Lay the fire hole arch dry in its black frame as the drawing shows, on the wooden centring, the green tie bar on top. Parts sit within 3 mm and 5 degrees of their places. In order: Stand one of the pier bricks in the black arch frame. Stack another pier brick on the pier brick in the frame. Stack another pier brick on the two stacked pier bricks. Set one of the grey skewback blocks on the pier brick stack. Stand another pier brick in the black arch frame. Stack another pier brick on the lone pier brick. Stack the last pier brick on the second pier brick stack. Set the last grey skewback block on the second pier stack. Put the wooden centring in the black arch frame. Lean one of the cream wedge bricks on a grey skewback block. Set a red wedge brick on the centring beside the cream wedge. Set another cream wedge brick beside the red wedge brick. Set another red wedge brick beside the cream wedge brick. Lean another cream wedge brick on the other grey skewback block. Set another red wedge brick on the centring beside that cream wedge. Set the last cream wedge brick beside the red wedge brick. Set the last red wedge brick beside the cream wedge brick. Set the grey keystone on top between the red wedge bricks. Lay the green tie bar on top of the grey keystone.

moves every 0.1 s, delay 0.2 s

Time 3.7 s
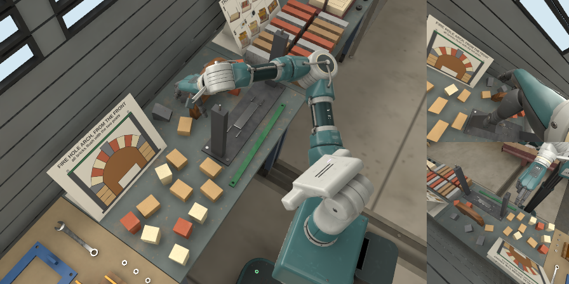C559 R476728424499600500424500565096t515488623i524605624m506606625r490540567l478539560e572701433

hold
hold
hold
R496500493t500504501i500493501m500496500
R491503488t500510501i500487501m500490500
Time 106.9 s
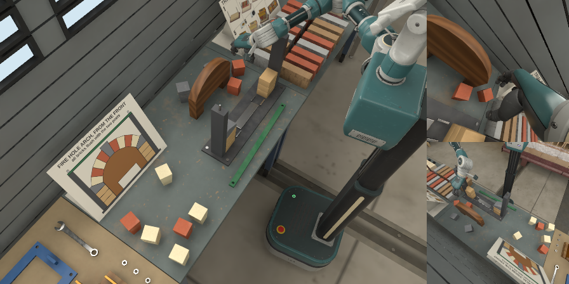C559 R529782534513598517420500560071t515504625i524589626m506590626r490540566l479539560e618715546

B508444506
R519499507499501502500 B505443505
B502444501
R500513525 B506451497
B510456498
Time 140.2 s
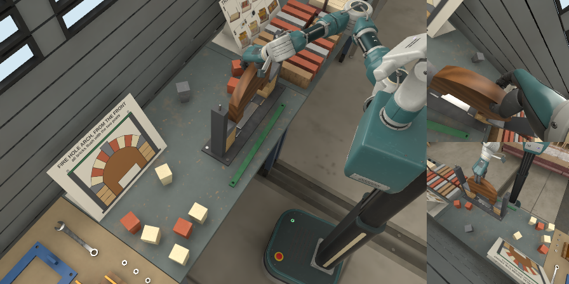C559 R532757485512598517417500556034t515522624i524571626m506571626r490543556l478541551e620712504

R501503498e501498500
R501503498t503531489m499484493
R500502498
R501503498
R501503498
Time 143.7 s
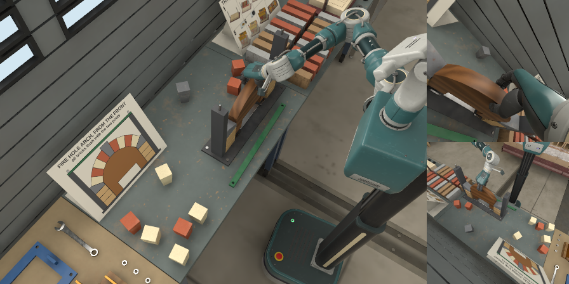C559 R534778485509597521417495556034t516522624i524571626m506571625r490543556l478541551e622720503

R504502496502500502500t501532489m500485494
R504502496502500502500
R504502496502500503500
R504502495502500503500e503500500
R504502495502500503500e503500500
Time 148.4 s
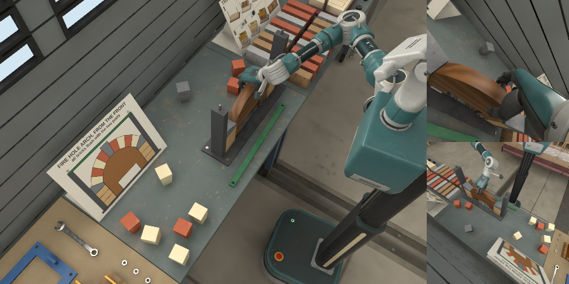C559 R533785487513597519417500556056t515511624i524582626m506582626r490541563l478540557e619721503

hold
Rr500499501l500500501
R500496498t500496500i500504500m500504500r500499501
R500485495t500492500i500507500m500508500
R499474490r500500501l501499501
R499467481
R500468469500500501500
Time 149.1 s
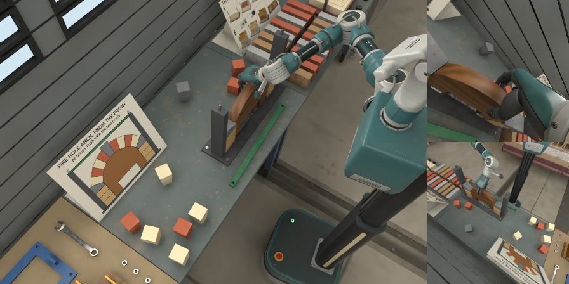C559 R533781486513597519417500556064t515507625i524587626m506587626r490540565l478540559e619720503

R502480456498500502500
R502493448496501503500e476503495
R502506444495501503500
R501513444495501503500
R500518445494501503500
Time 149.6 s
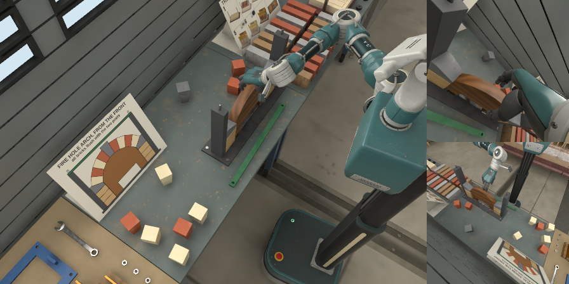C559 R533772467510598516418499557069t515504625i524589626m506589625r490540566l479539560e608720501

R498519446493501504500e470521484
R496519446493501505500e471522483
R494518446493500506500e471524479
R490516446492500506500e473525478
R486513447490500507500e475524475
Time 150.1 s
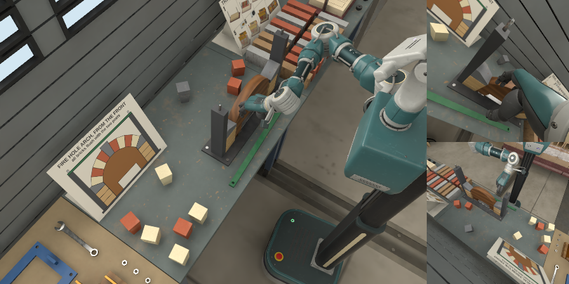C559 R531781439503600505419499558069t515504625i524589626m506589625r490540566l479539560e592732492

R481511449489501508500e477522475
R478509451488500508500e480521475
R473508452488499508500e482519475
R470509454487499509500e485518476
R467511457487498509500e488517477
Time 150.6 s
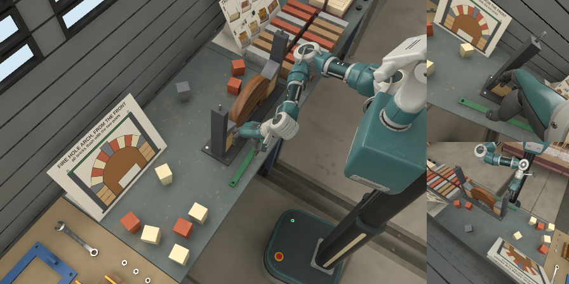C559 R522787413490599487419500559069t515504625i524589626m506589625r490540566l479539560e580743479

R466513459487498509500e490518477
R464515461488498509500e491518476
R464519463488497509500e493519475
R463522464488497509500e495518475
R464525466488497508500e495518473
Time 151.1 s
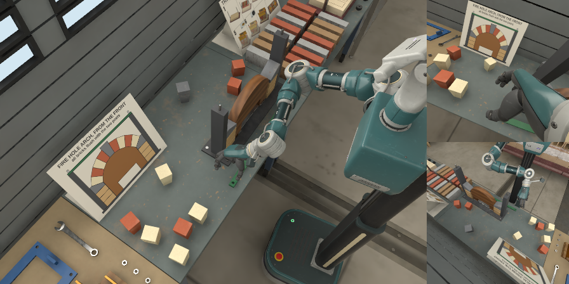C559 R503794392477591466417500556069t515504625i524589626m506589625r490540566l479539560e574752466

R465528467488497508500e496519471
R468531471489497508500e498519472
R475530477490497507500
R483526485492498505500
R492515493495499503500
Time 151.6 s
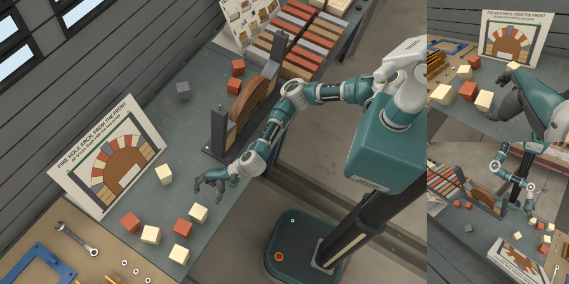C559 R485807375468579447414500552069t515504625i524589626m506589625r490540566l479539560e572761452

hold
hold
hold
hold
hold
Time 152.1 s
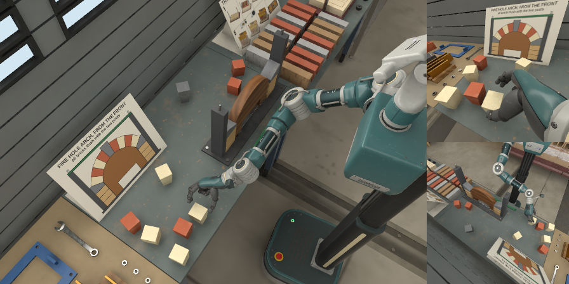C559 R482812373466574442414500550069t515504625i524589626m506589625r490540566l479539560e573764450

R499512498
R498524496
R498531494e502510483
R498528493e501508483
R498523493e500506484
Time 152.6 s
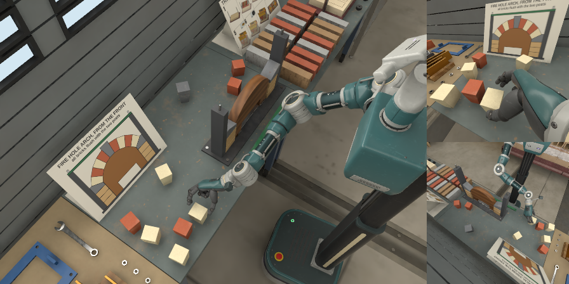C559 R481820372466574442414500550069t515504625i524589626m506589625r490540566l479539560e574766446

R498517495
R499509497
hold
hold
hold
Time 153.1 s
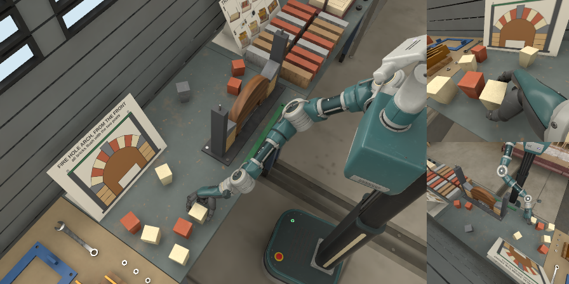C559 R480828370466574442414500550069t515504625i524589626m506589625r490540566l479539560e574769440

Rt500505500i500496500m500494500
Rt500511500i500491500m500489500
Rt500512500i500490500m500488500
Rt500511500i500489500m500488500
Rt500499500i500500499m500499500
Rt500513498i499495499m500494498r500500499l500500499
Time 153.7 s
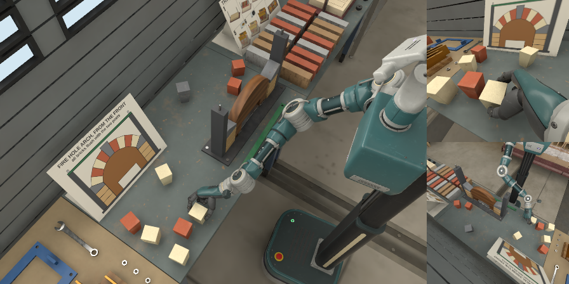C559 R480828370466574442414500551052t515512625i524580626m506579626r490540566l479539560e574769441

Rt502529494i498489498m500488496r500500497l500500497
Rt503539489i498482497m500481494l501500497
Rr500500497
Rt503539488i499479496m499478493r500500497l501501497
hold
Rr500500497
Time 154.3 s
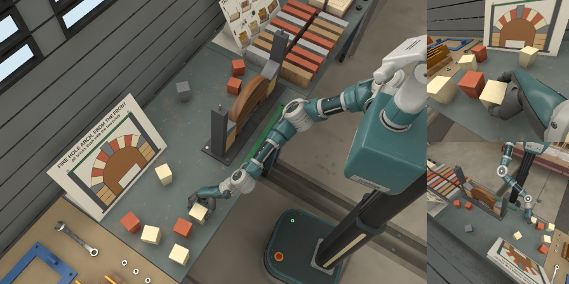C559 R480828370466574442414500551050t515515624i524580625m506580625r490540562l479539556e574769440

Rr500500497l500500498
hold
Rr500501497l500500498
hold
hold
R500500500r499501499l500501499
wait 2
Rr500501499l500501499
R501498500
R501489500
R502477500
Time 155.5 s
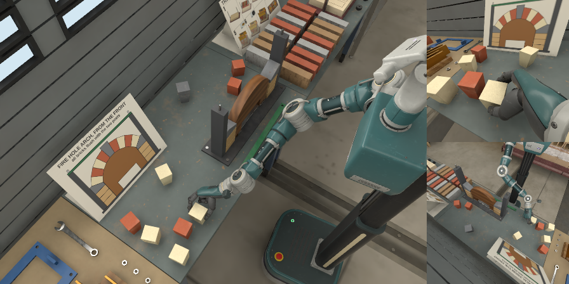C559 R480828370466574442414500551050t515515624i524580625m506579625r490542556l478541551e574769441

R505463501500500500500e494488518
R509455504502500499500e492483523
R514449508507500496500e487475524
R519449512513500493500e483470522
R523452517516500491500e483467521
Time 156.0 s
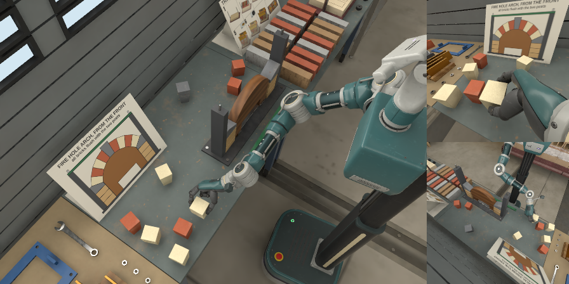C559 R483810372468577445414500551050t514515624i524579625m506579625r490542556l478542551e571762449

R525457522517500490500e485468520
R527460527517500490500e489468521
R528463531517499491500e492469521
R528465534515500492500e496471522
R528467536514500492500e500473523
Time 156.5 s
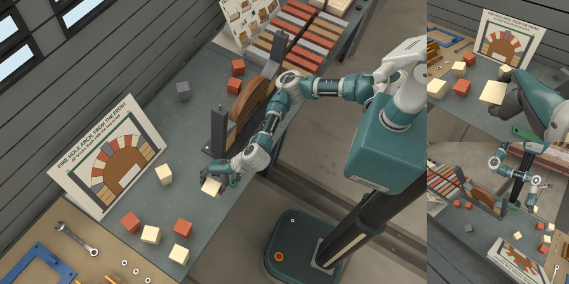C559 R496790385481593469414500551050t514515624i524579625m506579625r490542556l478542551e565747460

R528469537513500492500e503474524
R527471538513500492500t505539488m500479494r500501500e505473524
R526472539512501493500e508474525
R526472540511501494500e512476526
R525473542510501494500e516477527
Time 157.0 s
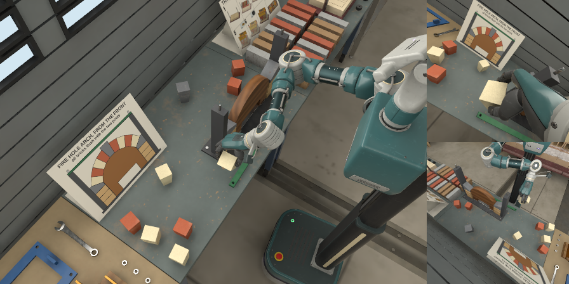C559 R510775404493599490414499551050t515515624i524579625m506579625r490543556l478542551e567734472

R524474543509501494500e520477529
R522475544509501494500e522476528
R521477545509501495500e524470527
R518477547508501495500e529465529
R513480548507502495500e532470527
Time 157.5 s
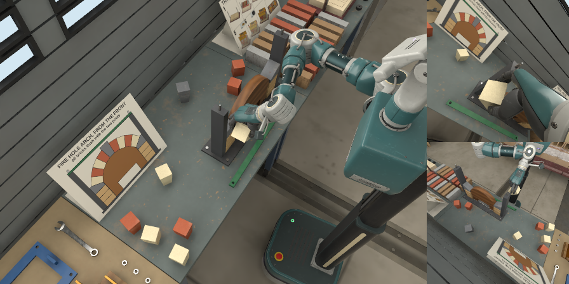C559 R523763427502600506415499552050t516515625i524579625m507579625r490543556l478542551e578722486

R500487548507502495500e528482520
R486497545506503496500e520490513
R473513533504503497500
R467528520503502498500
R470541508502501499500
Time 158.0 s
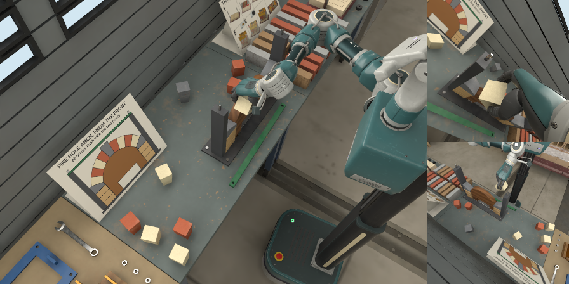C559 R521759451510598515417500555050t516515625i524579625m507579625r490543556l478542551e588713494

R477547502501501500500
R487544499
R494536497
R499521497
hold
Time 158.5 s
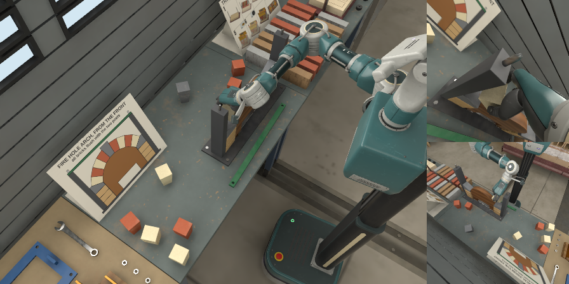C559 R510781454512598516418501557050t517515625i524579625m507579625r490543556l478542551e584724490

hold
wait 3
R501499497
hold
hold
hold
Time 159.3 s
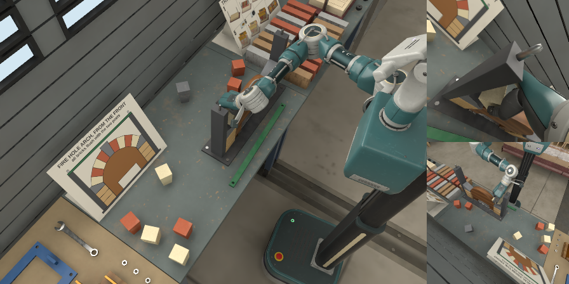C559 R510783453511598516418500557050t517515625i524579625m507579625r490543556l478542551e584725490

R499505500501501499500
R498512501502501498500
R499515501t502539488
R500512500501500499500
R501509499
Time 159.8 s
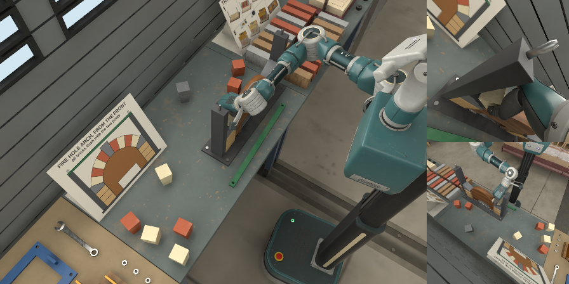C559 R510787454513598517418501557050t517515625i524579625m507579625r490543556l478542551e583727488

R501506498501500500500
R500504498
R500503498
hold
hold
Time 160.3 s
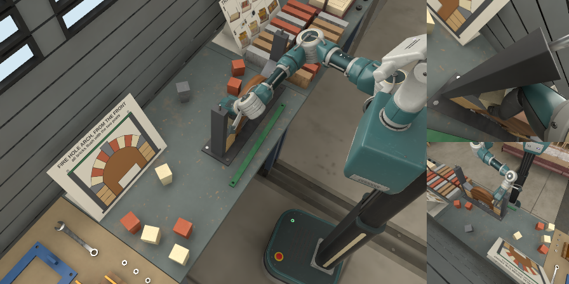C559 R510791454514597518418501557050t516515624i524579625m507579625r490543556l478542551e583729488

R500499499
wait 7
Rt502537489i498481497m499480494
Rt501519497i499491499m499490498
Rt500499500i500501500m500500501
Rm500501500
Rt500499500i500502500m500502500
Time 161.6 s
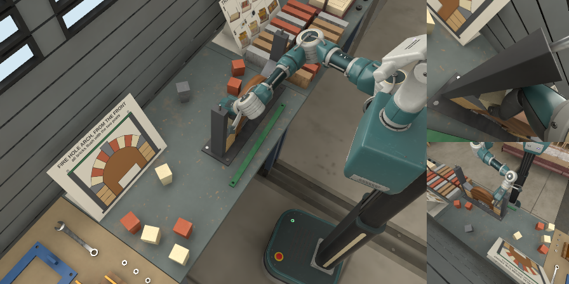C559 R510791454514597518418501557051t515513625i524580625m506580626r490543556l478542551e583729488

Rt500499500i500502500m500502499
Rt500498500i500503500m500503500
Rt500491499i500508500m500508499r500500503l500499501
Ri500509500m500509500r500497506l501498505
Rt500494500i499506500m500505500r500499504l500499504
Ri499501500r500498506l500499503
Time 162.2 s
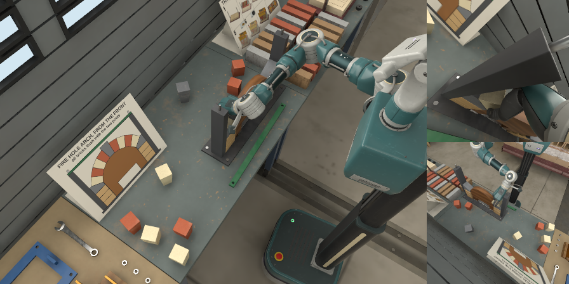C559 R510791454514597518418501557068t515505624i524588625m507588625r490542559l478540552e583729488

Rt500501500r500499505l500500502
Rr500498503
Rt500501500r500500502
Rl500500502
hold
R501498498
R500489498l501500502
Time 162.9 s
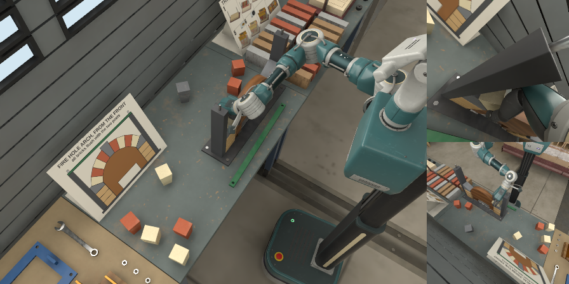C559 R510791454514597518418501557070t515504624i524589625m507590625r490540566l478540558e583729488

R499477499499500501500
R496463502496500503500
R494454506494500504500
R491447510492501506500e512477513
R488445513490501507500e514477513
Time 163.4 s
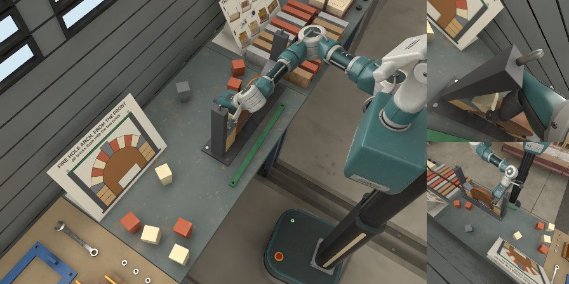C559 R508778455511598514418501557070t515504624i524589625m507589625r490540566l479540559e585724490

R485445517489501508500e515478512
R484448520489500508500
R482453523489500508500
R482462523490501507500
R487478515493501505500
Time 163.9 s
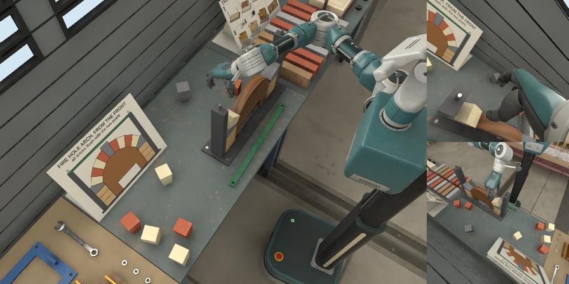C559 R500751464497600495418500558070t515504624i524589625m507589625r490540566l479540559e591714496

R495492504
hold
hold
hold
hold
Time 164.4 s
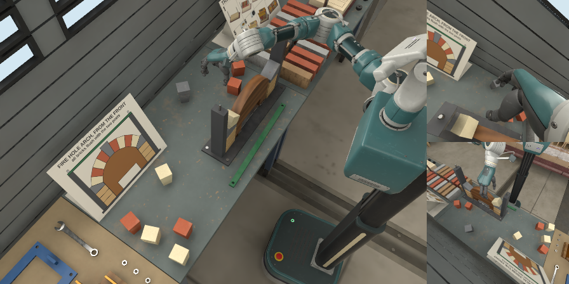C559 R496746468493599489419501558070t515504624i524589625m507589625r490540566l479540559e593713496

hold
R501501499
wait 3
B500501500
B501506500
B503516500
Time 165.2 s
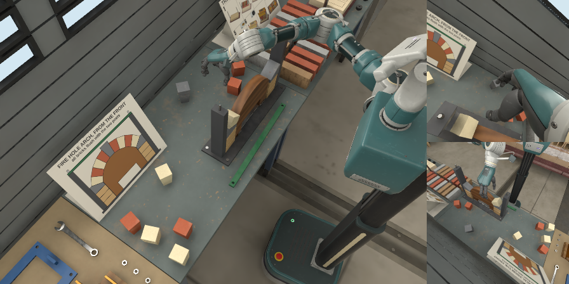C559 R497746468493599489419501558070t515504624i524589625m507589625r490540566l479540559e593713496

B506528500
B508539500
B510548500
B511556500
B512562500
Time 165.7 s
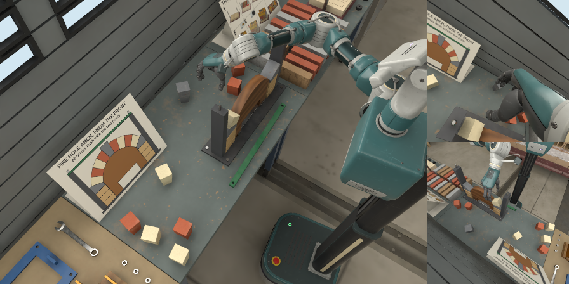C559 R489746458493599489419501558070t515504624i524589625m507589625r490540566l479540559e583713484

B513566500
B514569500
B514570499
B513569499
B513565500
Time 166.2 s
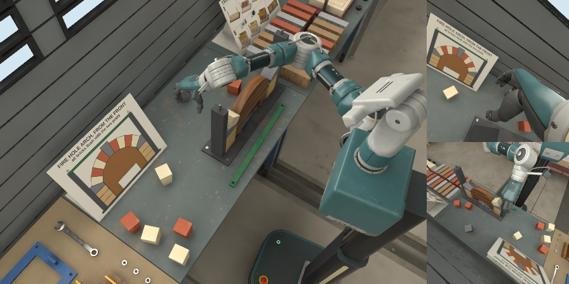C559 R469746432493599489419500558070t515504624i524589625m507589625r490540566l479540559e563713457

B512560500
B511554500
B509546500
B507536500
B505526500
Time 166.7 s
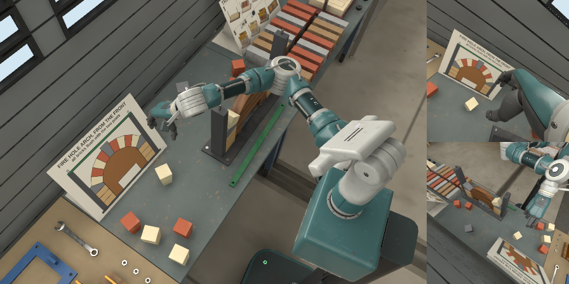C559 R450746407493599489419501559070t515504624i524589625m507589625r490540566l479540559e546713434

B503515500
hold
hold
hold
hold
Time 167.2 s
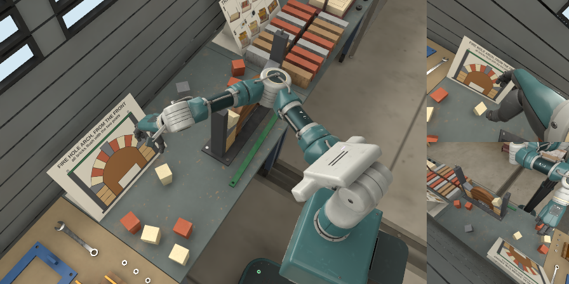C559 R444746399493599489419500559070t515504624i524589625m507589625r490540566l479540559e541713428

hold
hold
hold
hold
hold
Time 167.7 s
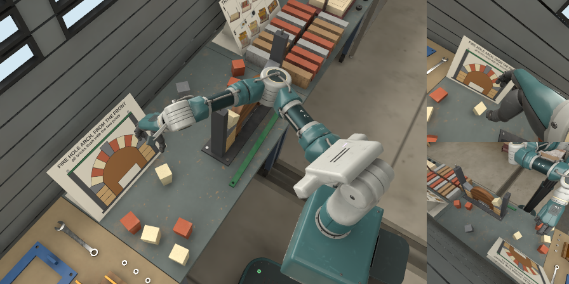C559 R444746399493599489419501559070t515504624i524589625m507589625r490540566l479540559e541713428

R494511488
R487524478
R483536471
R483539471
R484542472500501501500
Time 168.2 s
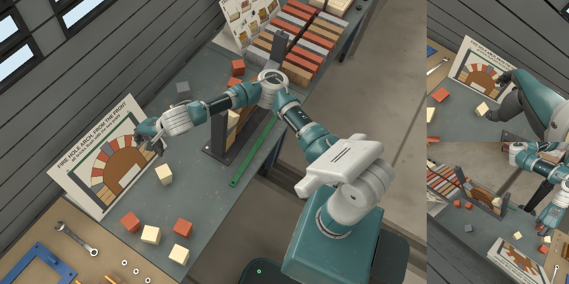C559 R441752394493599489419501559070t515504624i524589625m507589625r490540566l479540559e535717424

R485543474499503502500e483522484
R485543475498506502500e482521482
R484542474497507503500e482522480
R483542473496508504500
R483542473496507504500
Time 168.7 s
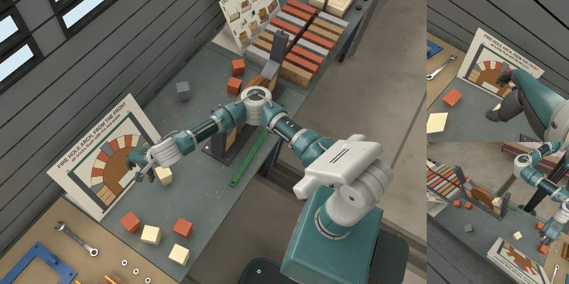C559 R432774382491599487422501563070t515504624i524589625m507589625r490540566l479540559e525728416

R483541473497507504500l500499500
R483541472498506504500
R484541472e484521469
R484539473499502501500e484517469
R486534476500501501500e486514471
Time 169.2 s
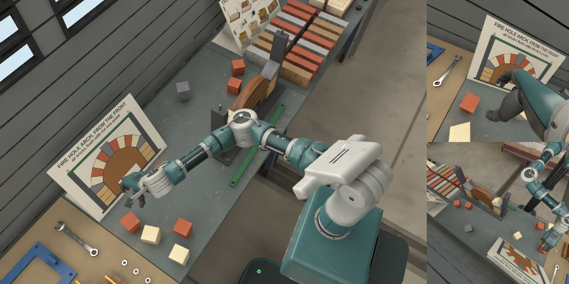C559 R423796368483597483430500572070t515504624i524589625m507589625r490540566l479539559e517741402

R490527480
R495515488
hold
hold
hold
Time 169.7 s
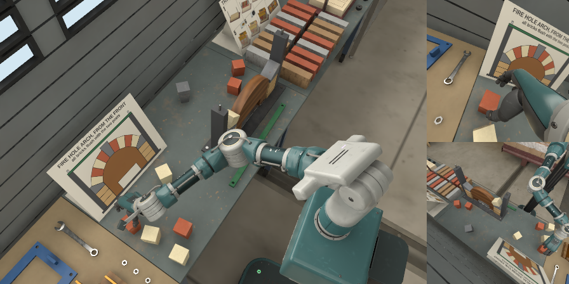C559 R417809359483597483431500572070t515504624i524589625m507589625r490540566l479539559e513746392

hold
R500512498499500500500
R500523498
R500530497
R498526497500500500500
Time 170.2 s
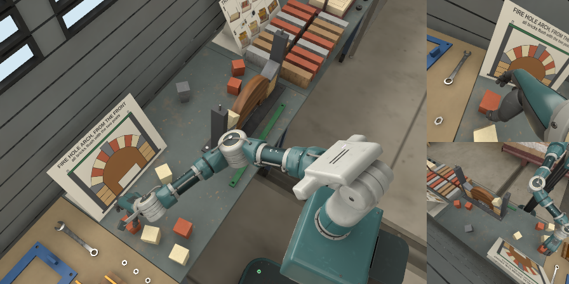C559 R417812359483597483431501573070t515504624i524589625m507589625r490540566l479539559e513748390

R499523497
R499517498
R501510498
hold
hold
